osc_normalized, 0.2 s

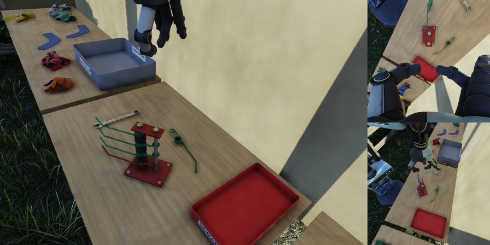R 663 230 504, 1 1 -100, 61 79 1, 32, tips 0 -29 158, 30 119 162, 0 26 160, -30 119 162. Base. Camera 534 -294 716, 30 71 -64, 94 -33 9

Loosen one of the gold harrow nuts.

[0.002, 0.004, -0.133, 0.000, 0.000, 0.000, 0.58, 0.000, 0.000, 0.000, 0.000, 0.000, 0.000, 0.000, 0.000, 0.000, 0.000, 0.000, 0.000, 0.000, 0.000, 0.000]
